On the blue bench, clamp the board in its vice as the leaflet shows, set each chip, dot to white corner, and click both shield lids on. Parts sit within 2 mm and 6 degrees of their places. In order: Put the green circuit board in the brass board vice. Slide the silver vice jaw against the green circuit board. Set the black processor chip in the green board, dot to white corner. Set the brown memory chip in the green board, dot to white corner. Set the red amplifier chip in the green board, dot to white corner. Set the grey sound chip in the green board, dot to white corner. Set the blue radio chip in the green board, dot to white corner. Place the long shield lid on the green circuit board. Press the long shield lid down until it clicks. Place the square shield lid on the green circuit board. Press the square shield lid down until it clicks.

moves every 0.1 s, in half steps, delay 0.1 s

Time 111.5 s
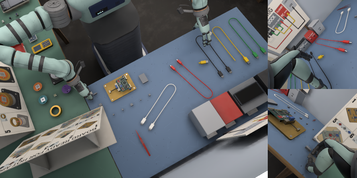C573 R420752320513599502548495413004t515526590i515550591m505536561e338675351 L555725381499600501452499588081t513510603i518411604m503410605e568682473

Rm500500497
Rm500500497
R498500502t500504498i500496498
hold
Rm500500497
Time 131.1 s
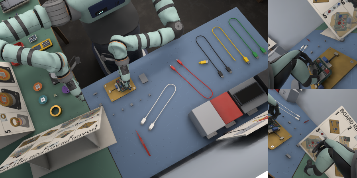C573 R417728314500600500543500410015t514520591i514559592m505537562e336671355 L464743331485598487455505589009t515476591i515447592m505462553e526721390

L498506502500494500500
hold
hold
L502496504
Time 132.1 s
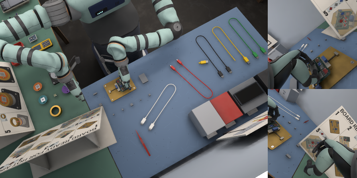C573 R417728314500600500543500410015t514520591i514559592m505537562e336671355 L464745331485598487452505588009t515476591i515447592m505462553e524722389

Lt500495497i500504499
L502498502
hold
hold
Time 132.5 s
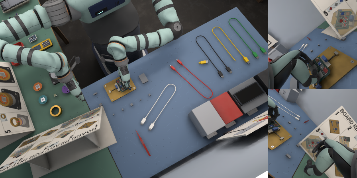C573 R417728314500600500543500410015t514520591i514559592m505537562e336671355 L464745331485598487452505588008t515475590i515447593m505462553e524722390

L502496502
L502498500498498498500
L500502502
L498504504500500500500
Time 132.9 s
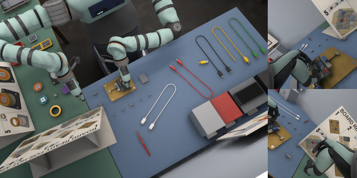C573 R417728314500600500543500410015t514520591i514559592m505537562e336671355 L464745331486598486451506587008t515475590i514446593m505462553e524722390

hold
hold
hold
Li501506497
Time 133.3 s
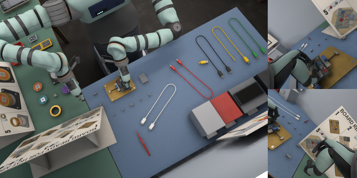C573 R417728314500600500543500410015t514520591i514559592m505537562e336671355 L464746331486598486451505587008t515475590i514446593m505462553e524723390

L500496502
L500496504
hold
L500498504
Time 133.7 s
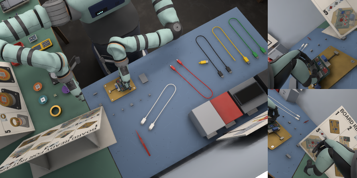C573 R417728314500600500543500410015t514520591i514559592m505537562e336671355 L464746331486598486451505587008t515475590i514446593m505462553e524723390

hold
L500498502
Lt499497499
hold
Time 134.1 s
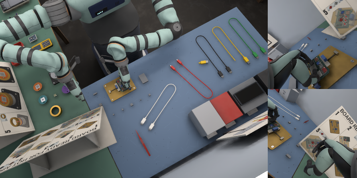C573 R417728314500600500543500410015t514520591i514559592m505537562e336671355 L464746331486598486451505587008t515475590i515447593m505462553e524723390

hold
Lt500498499i501503499
Lt501500500i500499500
Lt500501500
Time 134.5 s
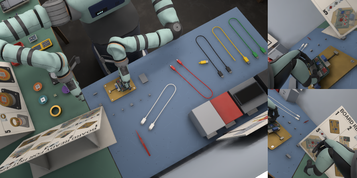C573 R417728314500600500543500410015t514520591i514559592m505537562e336671355 L464746331486598486451505587009t515476590i515447593m505462553e524723390

Lt500502500i500498500
Lt499503500i499497500
Lt499504501i499496500
L500498504t499503500
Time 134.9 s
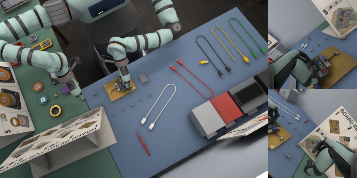C573 R417728314500600500543500410015t514520591i514559592m505537562e336671355 L464746331486598486451505587012t515478590i514445593m505462553e524723390

Lt500503500
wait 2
Lt500502501
hold
L500496504
L500492504
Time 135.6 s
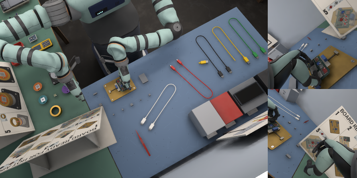C573 R417728314500600500543500410015t514520591i514559592m505537562e336671355 L464746331486598486451505587015t515480590i514442593m505462553e524723390

L500488502
L500484502t500499500m500501503
L500486502t500498500i500500499m500500505
Lm500500505
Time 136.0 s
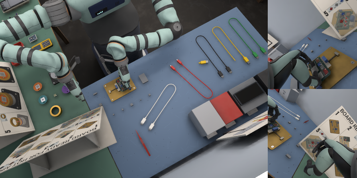C573 R417728314500600500543500410015t514520591i514559592m505537562e336671355 L464744331486598486451505587016t515481590i514442593m505463554e524722389

Lm500500505
L500496504m500500504
Lm500501504
L497496506502500500500
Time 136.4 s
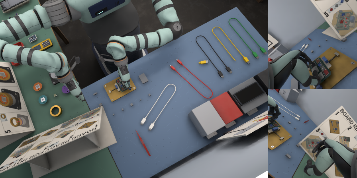C573 R417728314500600500543500410015t514520591i514559592m505537562e336671355 L464744331486598486451505587014t515479590i514442592m505463560e524721389

L489496509506500499500m500500501
L473496517512500499500
L458496526520502500500
L458496526522502500500
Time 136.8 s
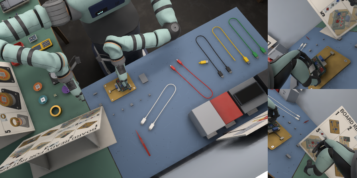C573 R417728314500600500543500410015t514520591i514559592m505537562e336671355 L460744334487599493452499588014t515479590i514442592m505463562e521720388

L470498521516500500500e479474486
L483502514510500501500e491478491
L495504507e500488496
L500504502e502496500
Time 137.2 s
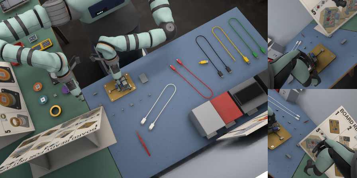C573 R417728314500600500543500410015t514520591i514559592m505537562e336671355 L453745338486599504452490587014t515479590i514442592m505463562e516714384

L502502502
hold
hold
hold
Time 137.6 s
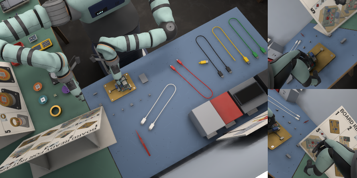C573 R417728314500600500543500410015t514520591i514559592m505537562e336671355 L454746337486599504452489587014t515479590i514442592m505463562e517714384

L500498502
hold
hold
L500498504
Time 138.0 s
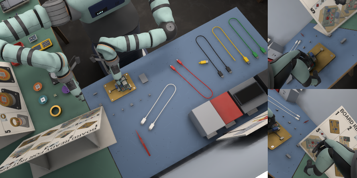C573 R417728314500600500543500410015t514520591i514559592m505537562e336671355 L454746337486599504452489587014t515479590i514442591m505463562e517714384

hold
L502498504i500501500
hold
L503498506
L503498506
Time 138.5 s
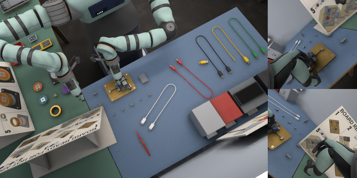C573 R417728314500600500543500410015t514520591i514559592m505537562e336671355 L454746338486599504452490587013t515479590i514443591m505463562e517714384

L503498506
Li500499501
hold
hold
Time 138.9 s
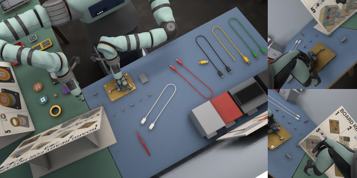C573 R417728314500600500543500410015t514520591i514559592m505537562e336671355 L454746338486599504452490587013t515479590i514443591m505463562e518714384

hold
hold
hold
hold
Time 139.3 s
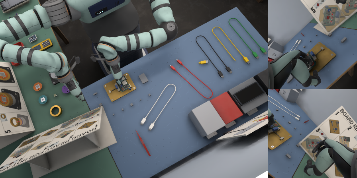C573 R417728314500600500543500410015t514520591i514559592m505537562e336671355 L454746338486599504452490587013t515479590i514443591m505463562e518714384

L502498504i499499501
hold
L502498504i499498501
L502498504
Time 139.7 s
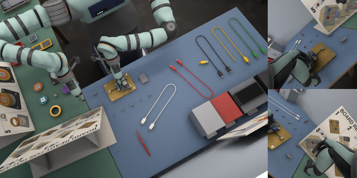C573 R417728314500600500543500410015t514520591i514559592m505537562e336671355 L454746338486599504452490587013t515479590i514443592m505463562e518714384

L504498504
hold
hold
hold
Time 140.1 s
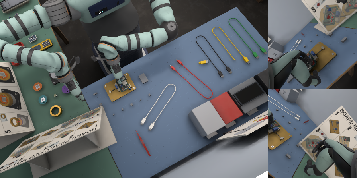C573 R417728314500600500543500410015t514520591i514559592m505537562e336671355 L455746338486599504452490587014t515479590i514442592m505463562e518714385

Li500499500
hold
hold
hold
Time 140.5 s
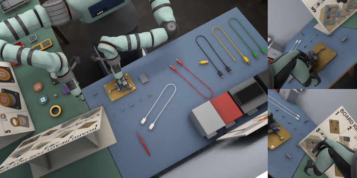C573 R417728314500600500543500410015t514520591i514559592m505537562e336671355 L455746338486599504452490587014t515479590i514442591m505463562e518714385

hold
hold
Li500500501
hold
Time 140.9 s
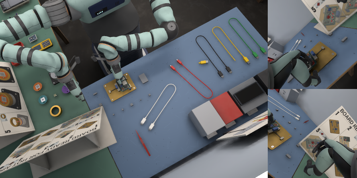C573 R417728314500600500543500410015t514520591i514559592m505537562e336671355 L455746338486599504452490587014t515479590i514442591m505463562e518714385

hold
hold
hold
L500494504
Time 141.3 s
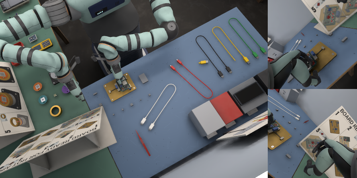C573 R417728314500600500543500410015t514520591i514559592m505537562e336671355 L455746338486599504452490587014t515479590i514442592m505463562e518714385

Li499500500
L498492500i500501499
L498492496
L493494491
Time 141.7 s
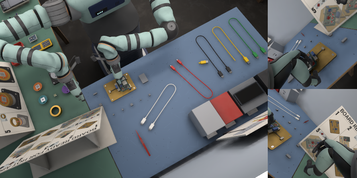C573 R417728314500600500543500410015t514520591i514559592m505537562e336671355 L454745338486599504452489587014t515479590i514442592m505463562e518713384

L491498489
L493500493
L498502498
L500502502
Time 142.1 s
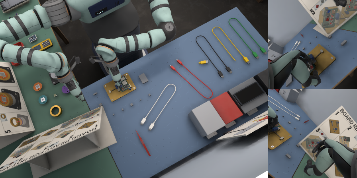C573 R417728314500600500543500410015t514520591i514559592m505537562e336671355 L453745336486599505452489587013t515479590i514443591m505463562e516713384

hold
L502498504
L503498506
L503496508
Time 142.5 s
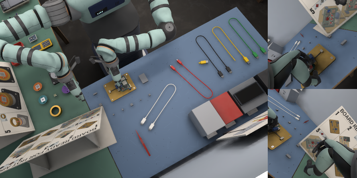C573 R417728314500600500543500410015t514520591i514559592m505537562e336671355 L453746336486599504452489587013t515479590i514443591m505463562e516714384

L503496508
L503496506
L503496506
L503496508
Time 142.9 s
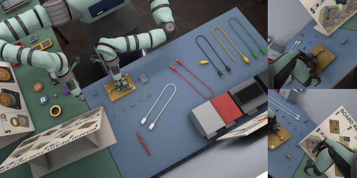C573 R417728314500600500543500410015t514520591i514559592m505537562e336671355 L454746337486599504452489587013t515479590i514443591m505463562e516714384

L501496508
L501494506
L502492504
L504490502
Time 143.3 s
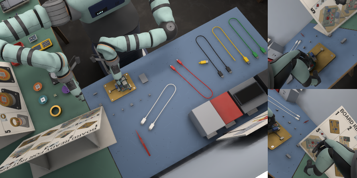C573 R417728314500600500543500410015t514520591i514559592m505537562e336671355 L454746337486599504452490587013t515479590i514443591m505463562e517713384

L508490497
L515490491
L523492486
L521494486
